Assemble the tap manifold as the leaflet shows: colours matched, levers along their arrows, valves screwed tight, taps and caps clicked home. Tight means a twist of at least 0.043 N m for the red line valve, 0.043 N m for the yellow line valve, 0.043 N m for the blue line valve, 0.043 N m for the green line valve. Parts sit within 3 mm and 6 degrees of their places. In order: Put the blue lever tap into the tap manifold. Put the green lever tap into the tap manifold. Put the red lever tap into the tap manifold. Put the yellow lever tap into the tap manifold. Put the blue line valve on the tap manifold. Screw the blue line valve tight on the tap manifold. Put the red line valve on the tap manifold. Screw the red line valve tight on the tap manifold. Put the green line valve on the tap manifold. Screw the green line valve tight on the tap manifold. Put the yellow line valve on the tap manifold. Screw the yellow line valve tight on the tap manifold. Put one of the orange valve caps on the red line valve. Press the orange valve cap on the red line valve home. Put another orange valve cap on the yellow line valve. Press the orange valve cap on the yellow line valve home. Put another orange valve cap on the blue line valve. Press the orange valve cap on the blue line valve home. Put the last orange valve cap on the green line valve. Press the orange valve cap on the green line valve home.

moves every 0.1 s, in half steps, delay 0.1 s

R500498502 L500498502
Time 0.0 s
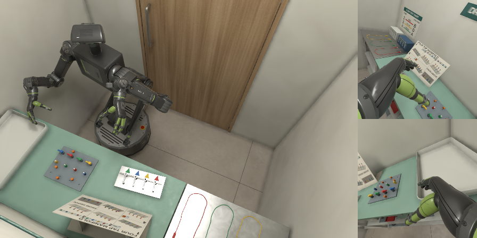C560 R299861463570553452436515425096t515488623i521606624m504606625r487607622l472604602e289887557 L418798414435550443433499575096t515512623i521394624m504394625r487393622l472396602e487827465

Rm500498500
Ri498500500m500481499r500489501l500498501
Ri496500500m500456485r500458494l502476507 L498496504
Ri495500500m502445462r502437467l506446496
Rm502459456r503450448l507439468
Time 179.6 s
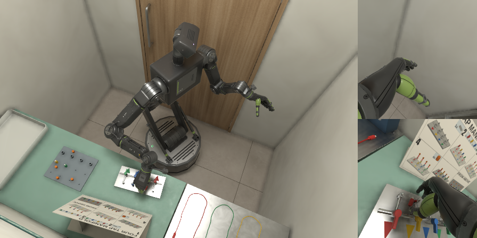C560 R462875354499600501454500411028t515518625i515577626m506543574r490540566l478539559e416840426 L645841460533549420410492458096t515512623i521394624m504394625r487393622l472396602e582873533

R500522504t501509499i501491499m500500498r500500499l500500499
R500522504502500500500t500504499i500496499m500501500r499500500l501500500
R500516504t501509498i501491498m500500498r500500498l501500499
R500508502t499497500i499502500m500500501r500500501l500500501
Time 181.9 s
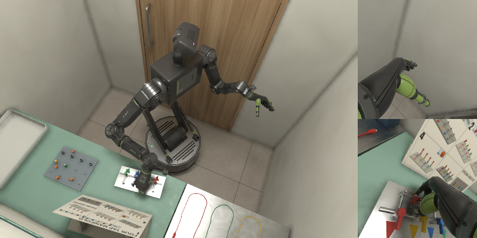C560 R462881354499600502454501411014t515527624i515568625m506543568r490540560l479540555e417842427 L645841460533549420410492458096t515512623i521394624m504394625r487393622l472396602e582873533

R500482502
R500476504m500501499r499501499l500501499
R500474504
R500482504
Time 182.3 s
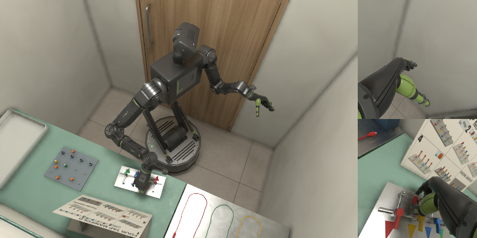C560 R462878354499600502454501411014t515527624i515568625m506544565r490541559l478541553e417841427 L645841460533549420410491458096t515512623i521394624m504394625r487393622l472396602e582873533

R500490502
hold
R500496502
hold
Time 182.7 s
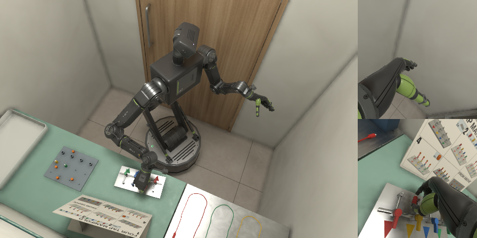C560 R462876354499600502454501411015t515527624i515568625m506544565r490541559l478541553e417841426 L645841460533549420410492458096t515512623i521394624m504394625r487393622l472396602e582873533

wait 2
R502474504
R498450506498502500500e494480488
R479434517498512500500
R457434535500522500500
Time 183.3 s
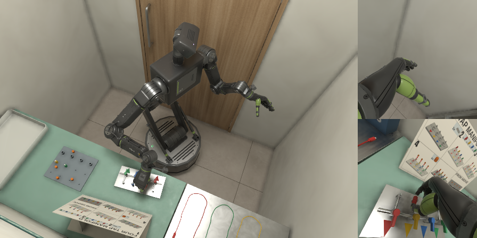C560 R462871354499600501454501411015t515527624i515568625m506544565r490541559l478541553e416839425 L645841460533549420410492458096t515512623i521394624m504394625r487393622l472396602e582873533

R434452550500528500500
R418478561500530500500
R412496565502530502500
R410506567502530502500e482528575
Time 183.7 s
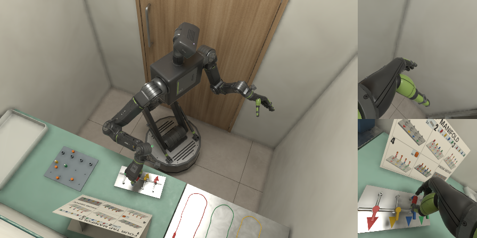C560 R449861363500600500438500421015t515527624i515568625m506544565r490541559l478541553e413841432 L645841460533549419410491458096t515512623i521394624m504394625r487393622l472396602e582873533

R410514567500530502500e483526584
R412522565500530502500e489526588
R416530563500530502500e495522588
R420538560500530500500e501520584
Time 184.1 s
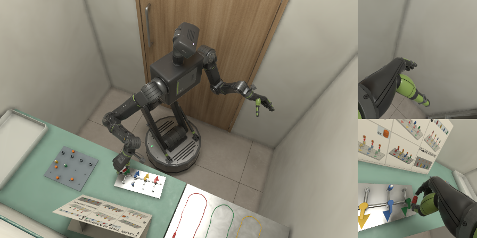C560 R430864377500600501423500437015t515527624i515568625m506544565r490541559l478541553e410848450 L645841460533549419410492458096t515512623i521394624m504394625r487393622l472396602e582874533

R428550554500530500500e506518578
R441556546502526502500
R467554527500518502500
R488548512500510502500
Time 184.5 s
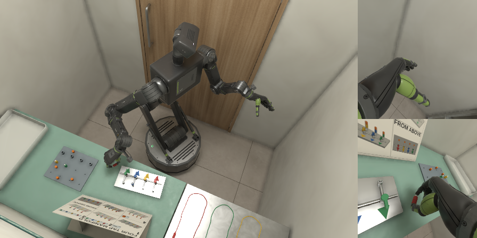C560 R414874388500600501411500454015t515527624i515568625m506544565r490541559l478541553e410852467 L645841460533549419410492458096t515512623i521394624m504394625r487393622l472396602e582874533

R498534502
R502522500500502500500t501508498r500501499
R502514502
R502506502
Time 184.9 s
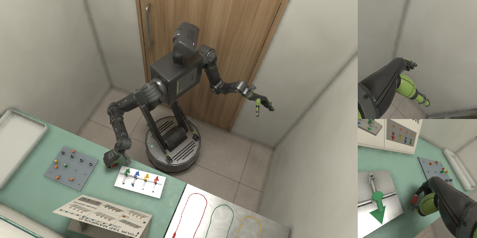C560 R412883389500600501409500459014t515527624i515568625m506544565r490542558l478541553e413854470 L645841460533549419410492458096t515512623i521394624m504394625r487393622l472396602e582874533

R502502502
hold
hold
R500498500
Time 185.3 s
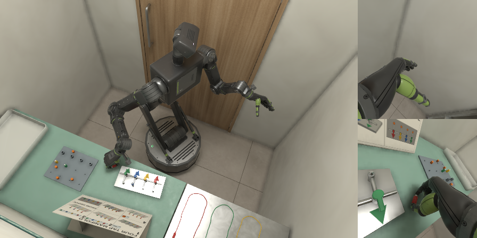C560 R412884390500600501409500459014t515527624i515568625m506544565r490542558l478541553e413854471 L645841460533549419410492458096t515512623i521394624m504394625r487393622l472396602e582874533

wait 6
R502500500
hold
hold
Rt501505499i500495499
Rt500502500i500498500
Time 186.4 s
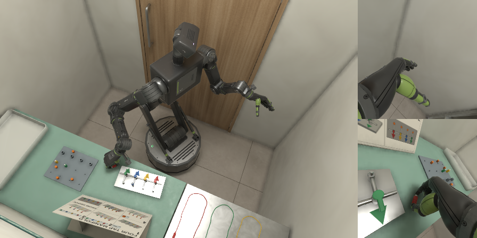C560 R412884389500600501409500459014t515527624i515568625m506544565r490542558l478541553e413854471 L645841460533549419410492458096t515512623i521394624m504394625r487393622l472396602e582874533

Rt500499500i500501500
Rt500497500i500503500
Rt500495500i500505500
Rt500492500i500506500m500499504r500498503l500498502
Rt500491500i500506500m500500506r500499505l500499504
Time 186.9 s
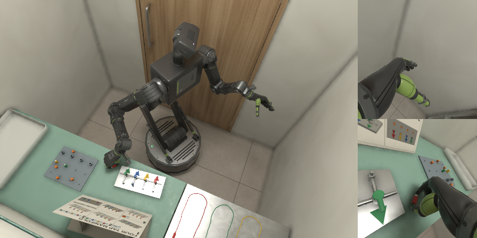C560 R412884389500600501409500459018t514525624i515571625m506544565r490542558l478541553e413854471 L645841460533549419410492458096t515512623i521394624m504394625r487393622l472396602e582874533

Rt501492500i500505500m500500506l500500503
R500498500i500504500m500500505r500500503l500500503
R500490500r500500502
R500478500t500503500i500498500m500500502r500499503l501499503
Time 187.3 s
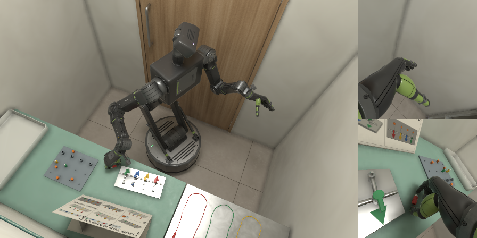C560 R412884389500600501409500459029t515516624i515577625m506544572r490541563l478540557e413854471 L645841460533549419410492458096t515512623i521394624m504394625r487393622l472396602e582874533

R502464502t500509499i500492499m500500499r500499500l501499500
R502454502m500500497r500500497l501500498e488486488
R502448502t500501500i500499500m500500501r500500501l500500501e487484482
R502448502t500496501i500503501e489486480
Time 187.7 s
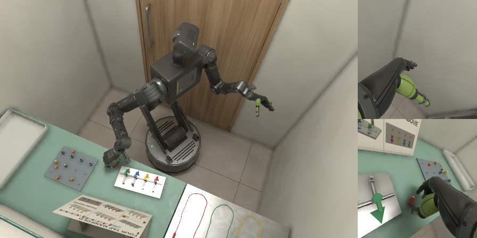C560 R412878389500600501409500459020t515522623i515572624m506544572r490540564l479539558e412853469 L645840460533549419410492458096t515512623i521394624m504394625r487393622l472396602e582873533

R502466500t500496501r500500502l500500502
R502484500r500500501
hold
hold
